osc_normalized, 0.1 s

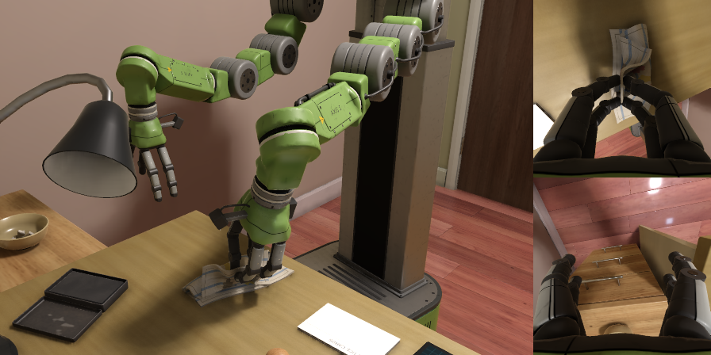R 636 -38 765, 0 0 -100, 0 100 0, 126, tips 18 -74 147, 18 74 147, -18 74 147, -18 -74 147. L 679 394 782, 6 -31 -95, -16 -94 30, 0, tips 18 7 148, 18 -8 148, -18 -7 147, -18 5 148. Camera 1121 1024 1284, -55 -73 -41, -79 61 0

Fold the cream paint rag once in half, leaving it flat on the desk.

[0.000, 0.000, 0.000, 0.000, 0.000, 0.000, -1.00, 0.000, 0.000, 0.000, 0.000, 0.000, 0.000, 0.000, 0.000, 0.000, 0.000, 0.000, 0.000, -0.005, -0.009, -0.027, -0.007, 0.005, -0.004, 1.00, 0.000, 0.000, 0.000, 0.000, 0.000, 0.000, 0.000, 0.000, 0.000, 0.000, 0.000, 0.000]
